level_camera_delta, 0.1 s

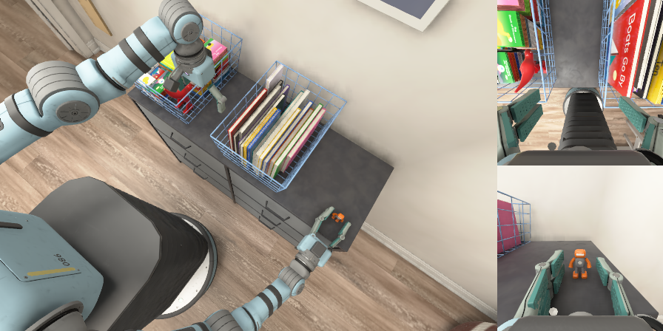R 286 743 81, 67 1 75, 75 -1 -67, 55. L -116 544 385, 0 100 0, 80 0 -59, 120. Camera 768, 1 94 33, 100 -2 0

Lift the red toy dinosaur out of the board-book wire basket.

R499498498500500500500 L500500504500500499460
